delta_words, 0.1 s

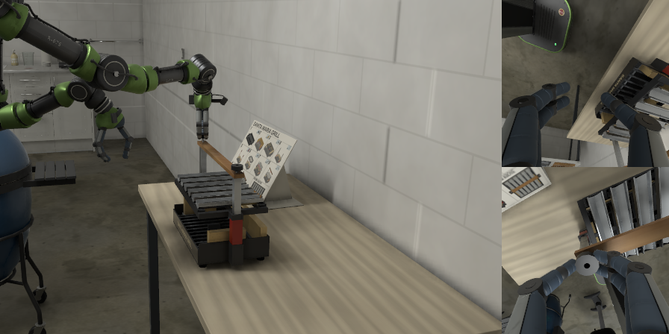R -155 409 1907, 1 100 -3, 5 -3 -100, 22, tips 0 -19 144, 12 20 146, -12 20 146. L -417 450 1742, 15 97 -18, 81 -2 58, 45, tips 0 32 146, 12 -30 146, -12 -30 146. Base. Camera 728, 1 26 96, 100 -2 0

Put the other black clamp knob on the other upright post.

R down 9 close 15t500529487i500473487m500473487 L right 0 open 1t500500500i500499500m500499500 B500500500
